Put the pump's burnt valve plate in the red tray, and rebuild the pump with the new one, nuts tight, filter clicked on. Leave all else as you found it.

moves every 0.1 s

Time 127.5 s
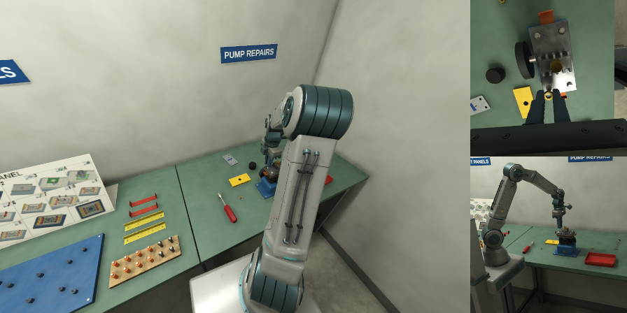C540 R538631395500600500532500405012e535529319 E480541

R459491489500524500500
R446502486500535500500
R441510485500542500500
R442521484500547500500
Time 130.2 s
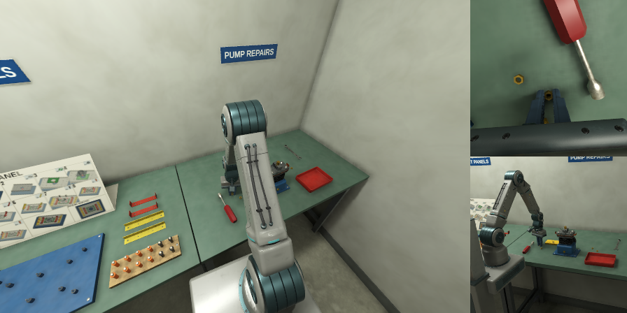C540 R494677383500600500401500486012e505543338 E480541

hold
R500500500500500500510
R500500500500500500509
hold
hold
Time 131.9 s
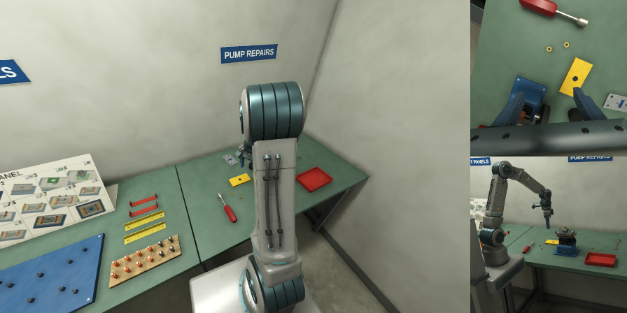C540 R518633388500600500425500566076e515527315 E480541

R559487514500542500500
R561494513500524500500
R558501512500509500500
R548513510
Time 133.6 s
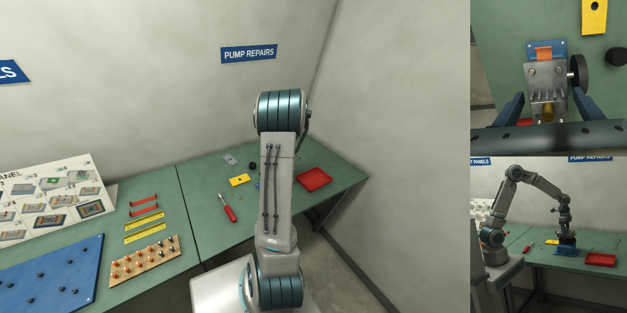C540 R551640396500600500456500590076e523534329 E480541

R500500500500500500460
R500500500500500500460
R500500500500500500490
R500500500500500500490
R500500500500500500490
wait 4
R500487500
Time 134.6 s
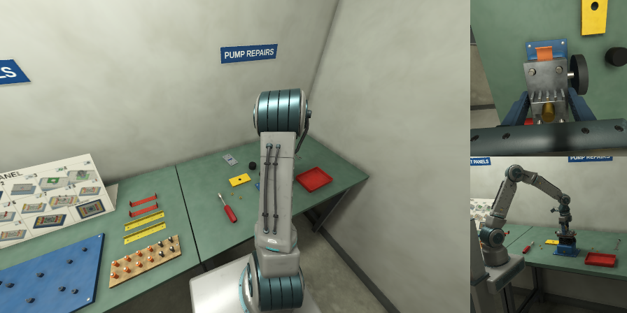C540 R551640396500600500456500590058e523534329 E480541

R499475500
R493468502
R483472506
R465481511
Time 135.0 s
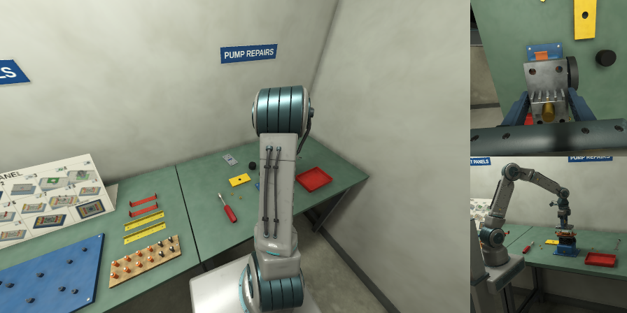C540 R546629398500600500457500590058e521531324 E480541

R451490515
R441498517
R440503517
R439506517
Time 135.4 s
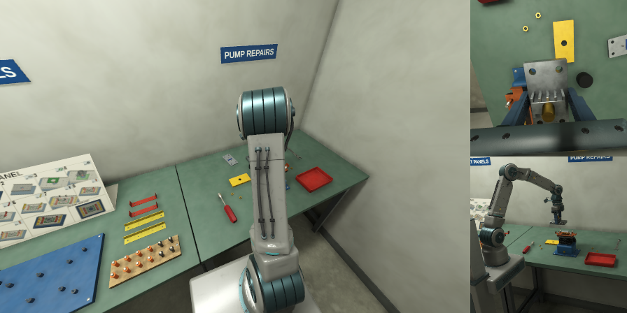C540 R523629404500600500456500590058e514532325 E480541

R440508517
R441513518
R442517517
R444523516
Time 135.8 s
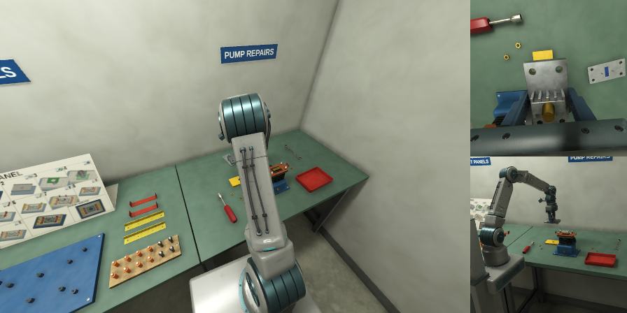C540 R499635410500600499456500590058e504537331 E480541

R447528515501500500500
R452536514
R458543512
R467550509
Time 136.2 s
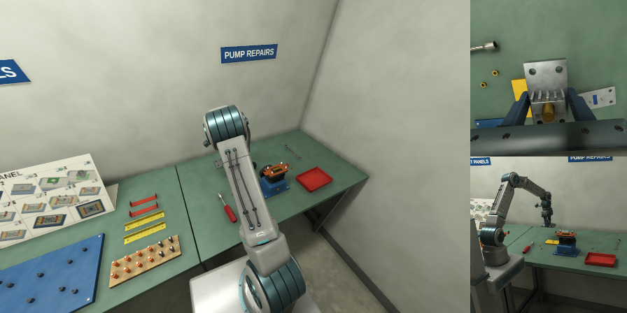C540 R480650415500600500457500590058e494547339 E480541

R475553507
R485553505
R492548502
R498537501
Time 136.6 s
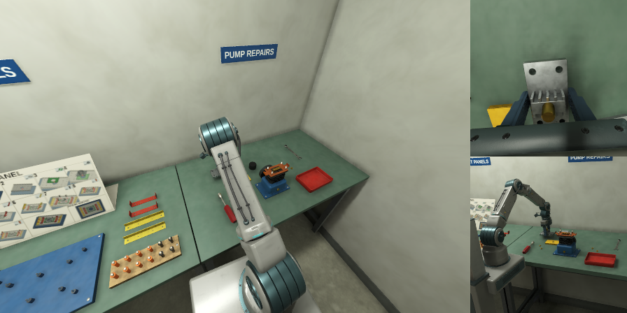C540 R474671417500600500457500590058e488560347 E480541

R500524500
R501511500
hold
hold
R501501500
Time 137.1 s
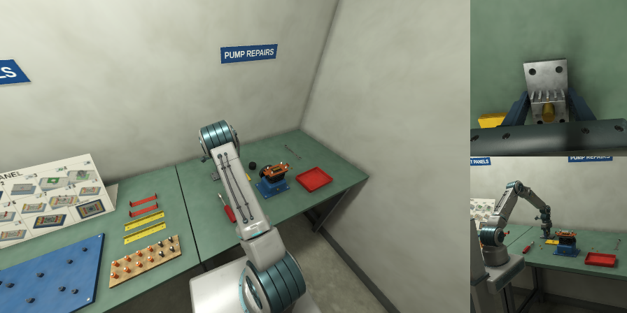C540 R474676417500600500457500590058e487563349 E480541

R500502500
hold
R500503500
hold
hold
R500499500
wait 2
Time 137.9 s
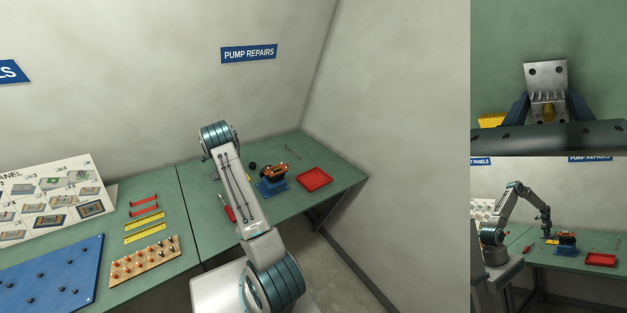C540 R474676417500600500457500590058e487563349 E480541

hold
R500500500500500500518
hold
hold
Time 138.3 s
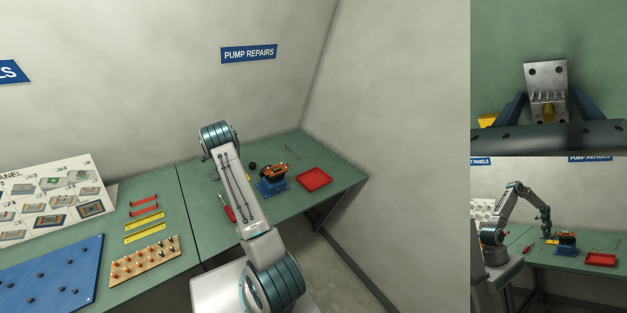C540 R474676417500600500457500590076e487563349 E480541

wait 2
R500493500
R501482500
R503465499
R507452499500500500460
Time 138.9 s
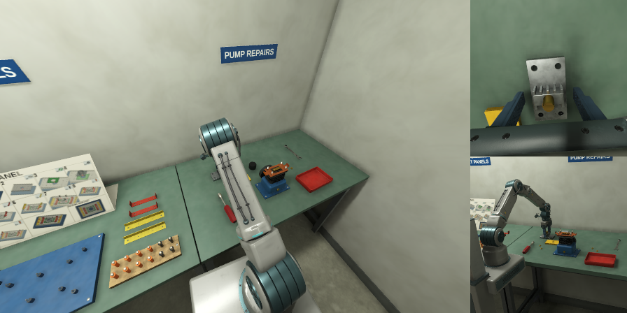C540 R475669417500600500457500590076e488559347 E480541

R513445498500500500460
R522445497500500499460
R531450495499501499479
R538455494499502500500
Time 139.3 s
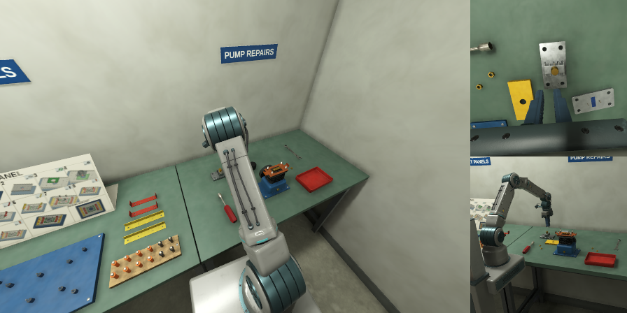C540 R482647416500600500457500590015e494548339 E480541

R545462493500508500500
R550467492500517500500
R554474492500526500500
R556479492500530500500
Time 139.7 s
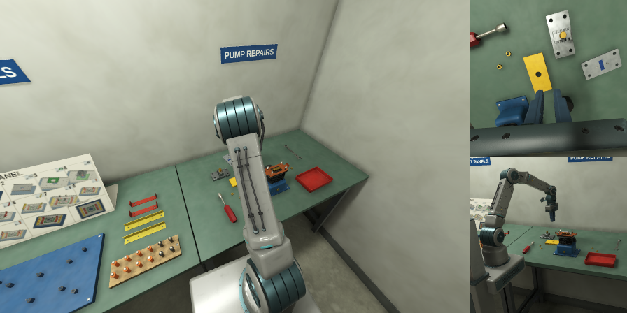C540 R502634413500600500477500597015e502539333 E480541

R558484491500533500500
R558488490500535500500
R559491491500537500500
R559494491500538499500
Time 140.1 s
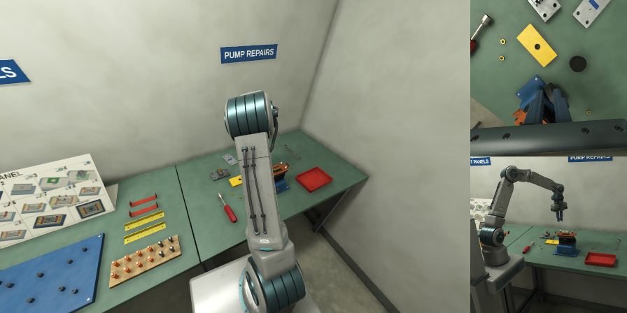C540 R526628410500600500525500597015e508536331 E480541

R560496491500537499500
R560498491500536500500
R560502491500534500500
R559507491500533500500
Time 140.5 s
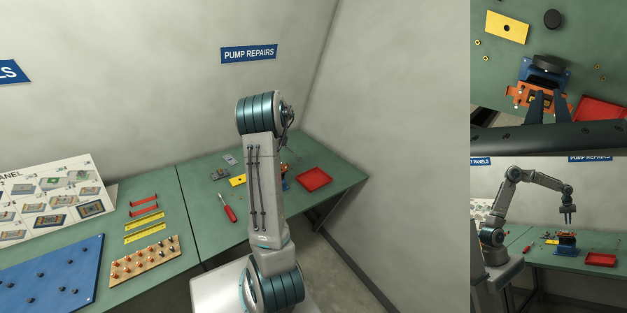C540 R550627407500600500569500572015e514537334 E480541

R550516491500528499500
R540525493500523499500
R524529496500515499500
R511527499500508500500
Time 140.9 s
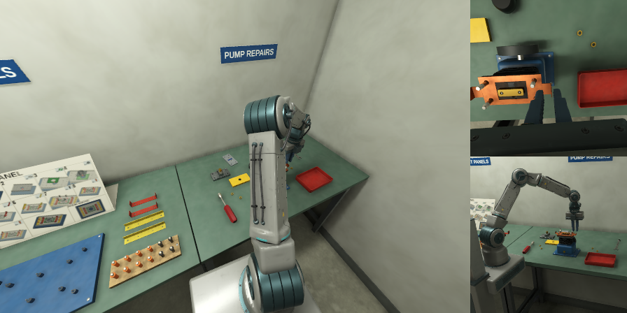C540 R567636404500600500589500546015e519542340 E480541

R502518499
hold
hold
hold
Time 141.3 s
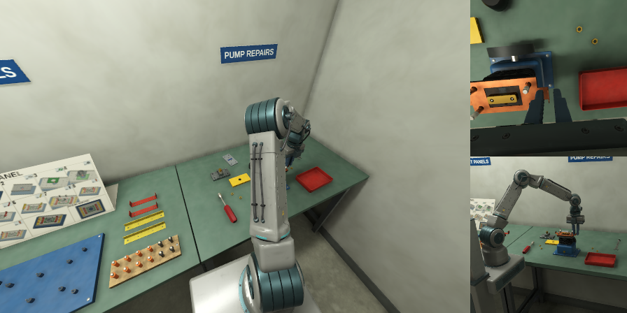C540 R567641404500600500590500544015e520544342 E480541

hold
R499500501
hold
hold
hold
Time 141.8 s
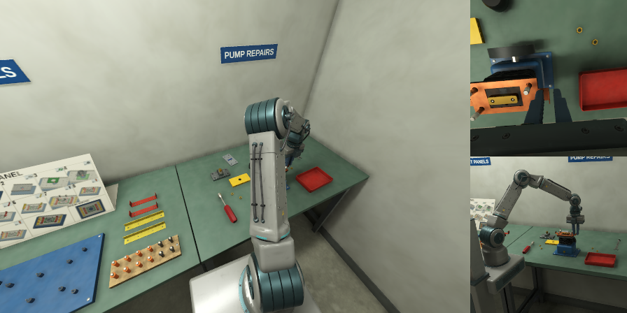C540 R567641405500600500590500544015e519544342 E480541

R500500500500500500485
hold
hold
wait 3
R500487500
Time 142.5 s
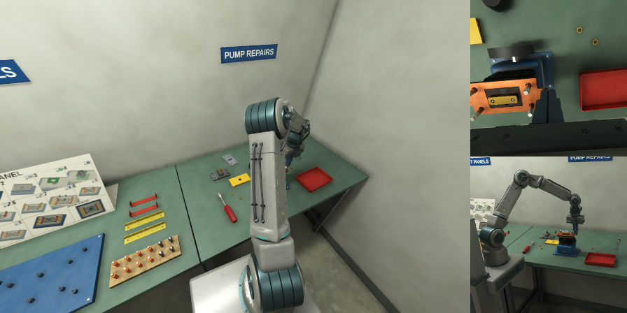C540 R567641405500600500590500544000e519544342 E480541

R500475500
R496468497
R489471492
R475480483
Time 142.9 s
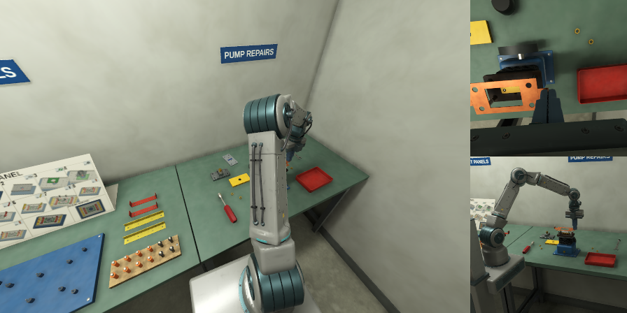C540 R565630403500600500590500544000e518540337 E480541

R462490474
R453497468
R451500466
R451501466
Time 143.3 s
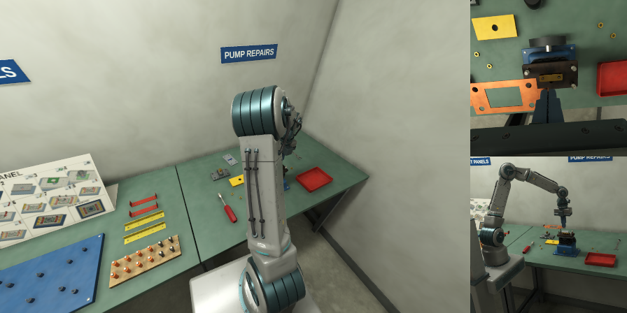C540 R549628391500600500590500544000e511530322 E480541

R450502466500500500500
R450503466
R450505466
R451507466
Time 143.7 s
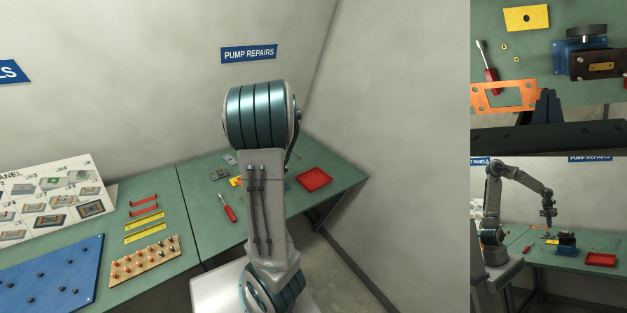C540 R529629377501600501590499544000e509524306 E480541

R451508466500501500500
R451510466500508500500
R454512468500515501500
R465511476499517501500
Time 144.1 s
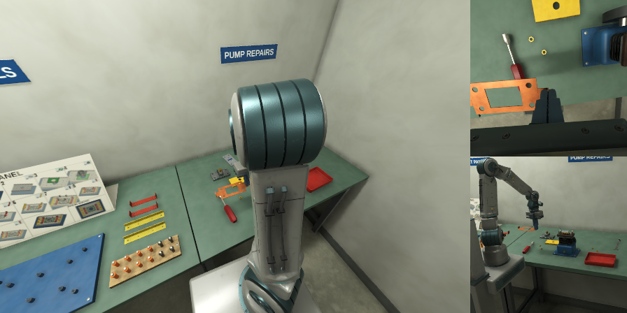C540 R509634363501600501594499535000e511521294 E480541

R478508485499515501500e494500494
R486506490499513500500e482502495
R487505491500512500500e470504492
R486505491500512500500e465505490
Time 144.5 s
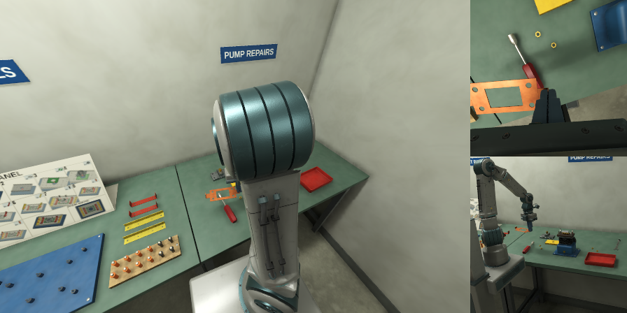C540 R502637358501600499599500516000e505521291 E480541

R486505491501511500500e465507489
R486506490500513500500e462510488
R483509487500517500500e448517485
R479513485500522500500e433527482
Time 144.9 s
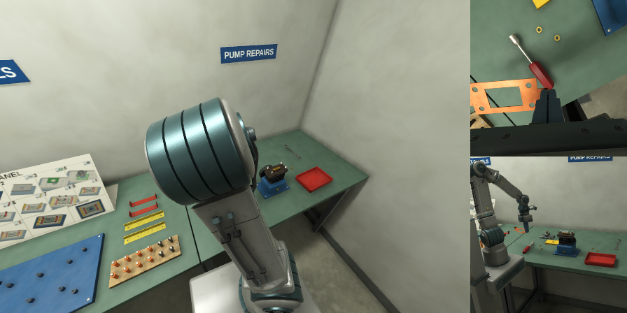C540 R496640353500600500600500496000e488525286 E480541

R477516484500525500500e421541478
R480514486500523500500e426547479
R487511491500516500500e446541485
R493508495500510501500e464529491
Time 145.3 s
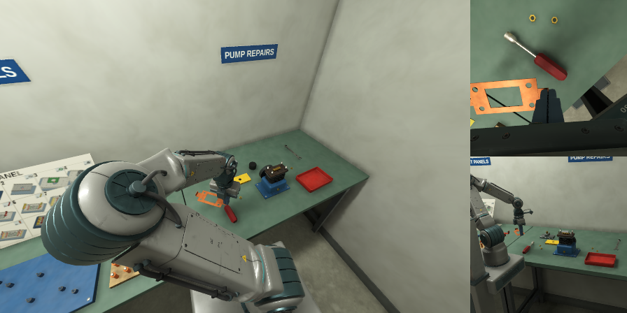C540 R488645348501600500594499467000e461542278 E480541

R496507497500508501500e472526495
R495506496500507500500e472529494
R494506496500507500500e471534493
R495506496500508500500e470539494
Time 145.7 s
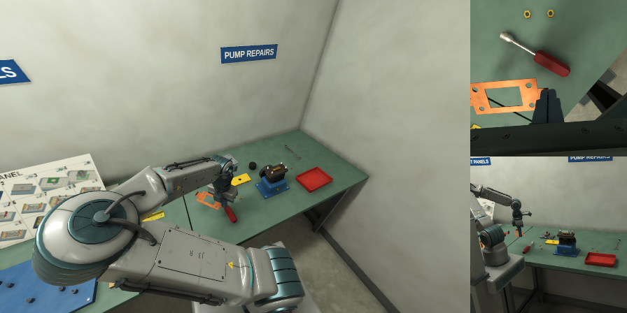C540 R486648346501600500590499457000e449554276 E480541

R495507496500508500500e469545495
R495507496500508500500e468553495
R495506496500508501500e468563498
R495506497500508501500e469575501
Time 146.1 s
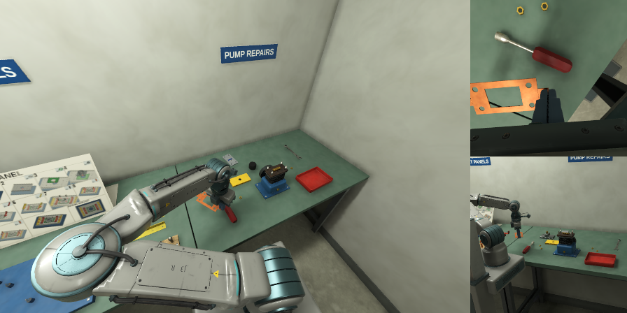C540 R484651345500600500585500447000e436575274 E480541

R495506497500508500500e473590506
R494507497500507500500e479606510
R495506498501507501500e492614521
R497507498500505501500e505610528
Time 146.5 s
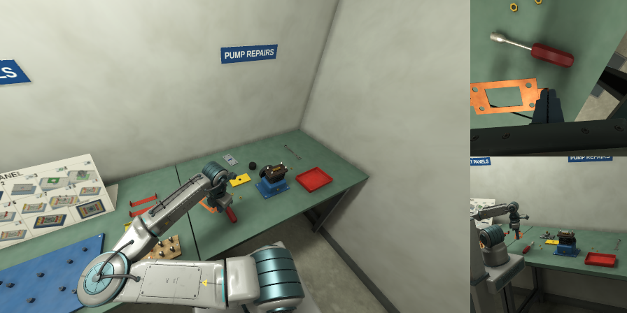C540 R481653344500600501579500439000e428616278 E480541

R499506498e510574523
hold
R500500500500501501500
hold
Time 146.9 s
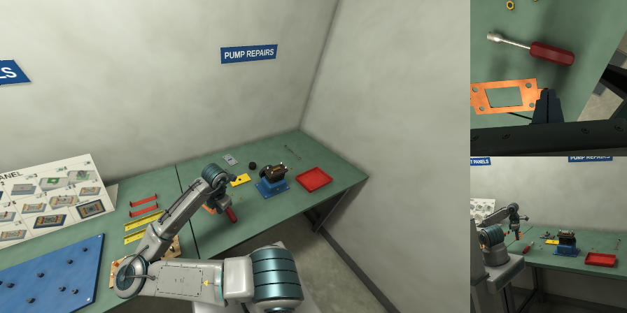C540 R481655343500600500578500437000e430635283 E480541

hold
hold
hold
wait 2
R496500506500482500500e494473491
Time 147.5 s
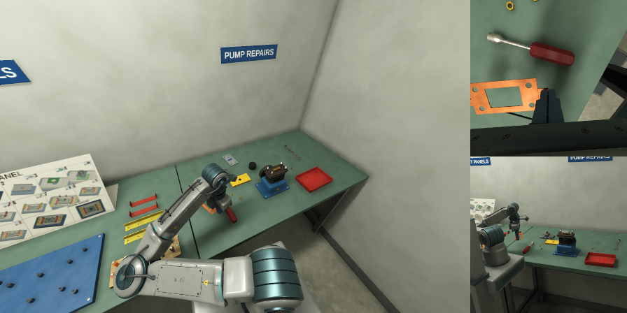C540 R481655343500600500578500437000e430635283 E480541

R491501513500464500500e491442484
R487502518499452500500
R487502519500450500500e497444491
R487503520500450500500e499460497
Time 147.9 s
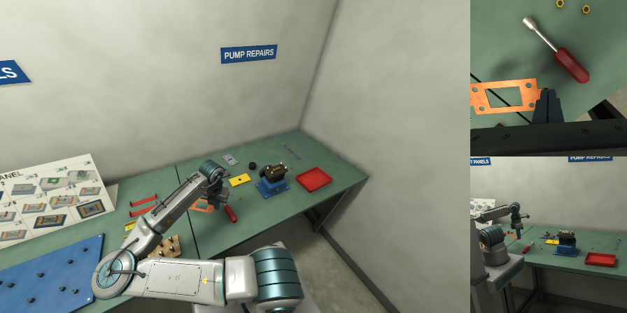C540 R477656349500600499599500489000e428615279 E480541

R486501518500450500500e501474502
R487502519500450500500e501491508
R486502520500450500500e501491508
R487502519500450500500e501492508
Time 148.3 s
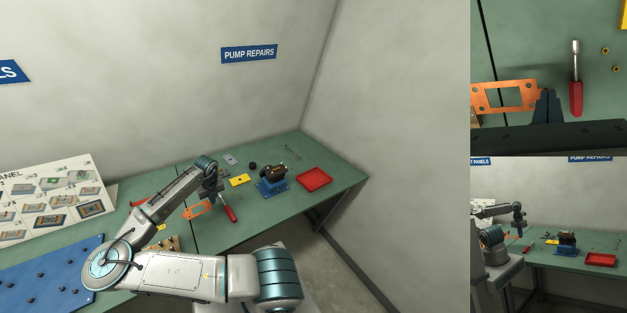C540 R471657357500600500583500556000e428607281 E480541

R487502519500450500500e501494509
R487502519500450501500e501494510
R487502519499450501500e501495511
R488502518499450500500e502494512
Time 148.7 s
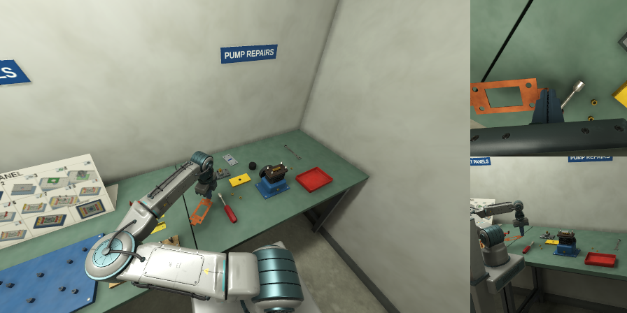C540 R465658364500600500527500596000e428605286 E480541

R487502518499451500500e502495512
R488502517500454500500e502494510
R490502515500459501500e502495510
R494501509500474500500e501497505
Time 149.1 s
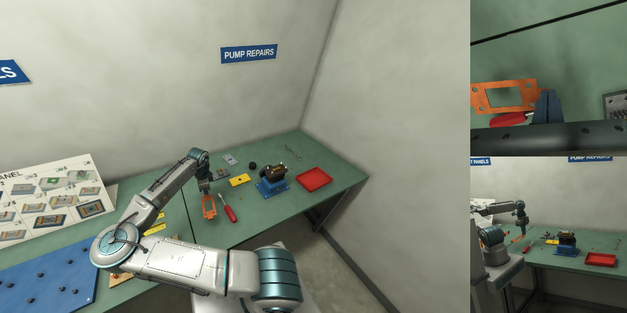C540 R460659371500600500464500593000e429602290 E480541

R498500504500490500500
hold
R500499500
hold
hold
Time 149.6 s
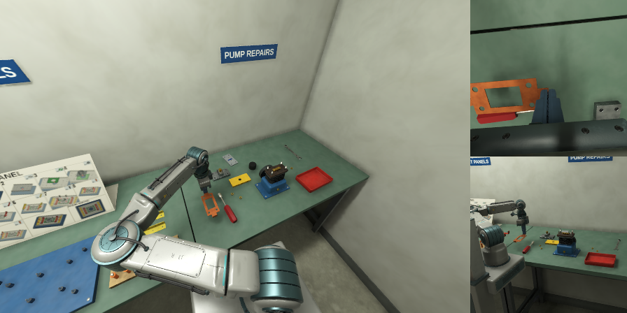C540 R460658372500600500456500590000e429602290 E480541

Re501495501
R501500500e504476500
Re509454500
Re514442500
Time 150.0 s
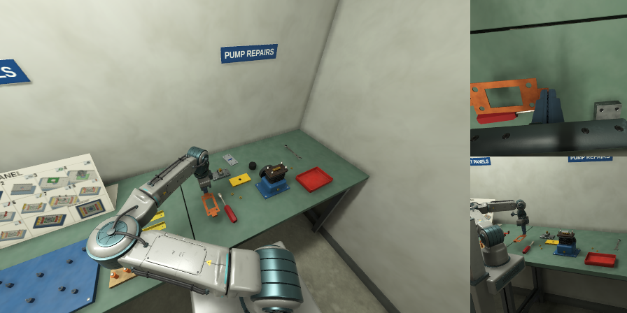C540 R460659372500600500456500590000e431593290 E480541

Re519441504
R500500500e523444507
R500500500e526447509
Re528451511
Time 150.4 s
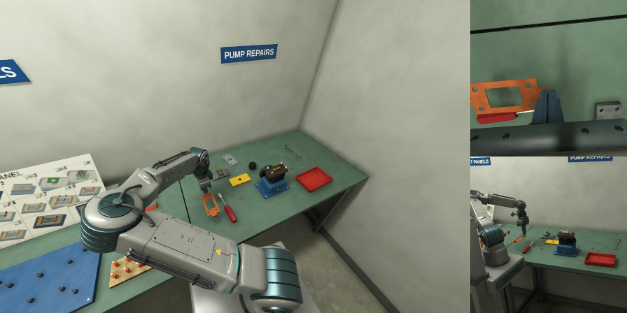C540 R460659372500600500456500590000e440570293 E480541

Re530455513
R500500499499499500500e532460515
Re533464516
Re533468517
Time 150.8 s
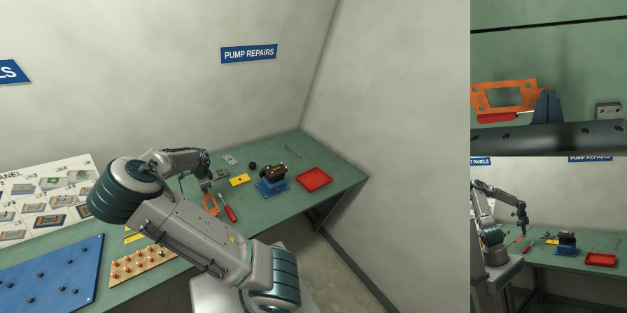C540 R460659372500600500456500590000e452554298 E480541

Re532472517
Re531476517
R499500500e531480517
Re530483516
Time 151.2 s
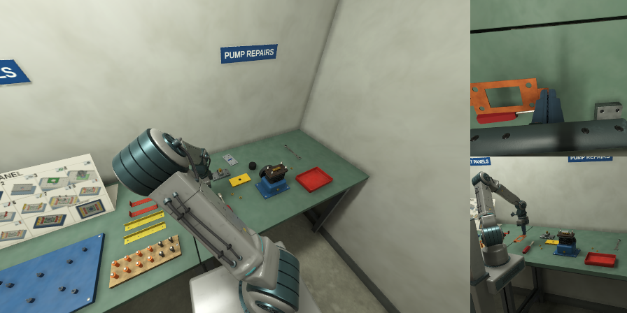C540 R460659372500600500456500590000e465544305 E480541

Re529485516
Re527487516
Re526489516
Re525492515
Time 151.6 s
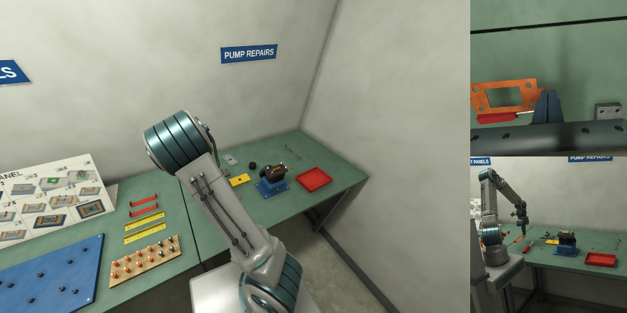C540 R460659372500600500456500590000e476538312 E480541

Re525493515
Re524494514
Re523496514
R499500500e517497510
